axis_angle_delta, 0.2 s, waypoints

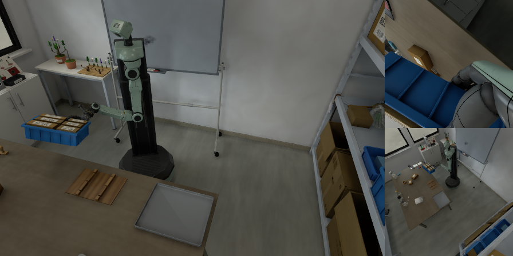R 300 -491 254, 75 -44 49, 38 -32 -87, 98, tips 19 1 149, 27 118 150, 5 118 150, -16 117 145. Base. Camera 1835 97 1334, -77 16 -62, 20 98 2

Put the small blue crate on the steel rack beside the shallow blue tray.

position: 0.8 2.0 2.7; rotation: -0.59 -0.76 0.26 3.0; gripper: 8.3; thumb: -0.1 3.5 -0.1; index: 0.0 -2.9 0.2; middle: 0.0 -1.9 0.0; ring: 0.1 -0.9 0.1
base: 0.0 0.0 0.0
